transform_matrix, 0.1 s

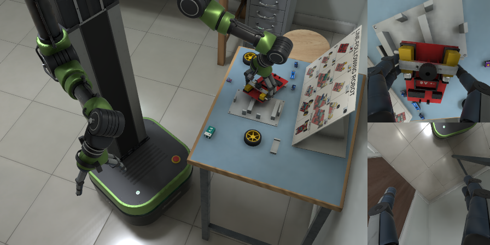R 395 -359 1001, 0 0 -100, 17 99 0, 126, tips 0 -75 146, 12 74 147, -12 74 147. L 452 356 858, 9 -7 -99, -100 -1 -9, 93, tips 0 54 145, 12 -56 146, -12 -56 147. Base. Camera 1031 -566 2059, -45 40 -80, 71 71 -5
right matrix: -0.985 0.171 -0.001 0.395 0.171 0.985 -0.003 -0.359 0.000 -0.003 -1.000 1.001; gripper: 0.126; thumb: 0.000 -0.075 0.146; index: 0.012 0.074 0.147; middle: -0.012 0.074 0.147
left matrix: 0.007 -0.996 0.086 0.452 -0.998 -0.012 -0.065 0.356 0.066 -0.086 -0.994 0.858; gripper: 0.093; thumb: 0.000 0.054 0.145; index: 0.012 -0.056 0.146; middle: -0.012 -0.056 0.147
base: 0.000 0.000 0.000

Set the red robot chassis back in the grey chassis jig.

right matrix: -0.985 0.171 0.000 0.395 0.171 0.985 -0.003 -0.359 0.000 -0.003 -1.000 1.001
left matrix: 0.014 -0.994 0.108 0.451 -0.999 -0.019 -0.042 0.356 0.043 -0.108 -0.993 0.867; gripper: 0.078; thumb: 0.000 0.018 0.141; index: 0.012 -0.025 0.145; middle: -0.012 -0.026 0.146
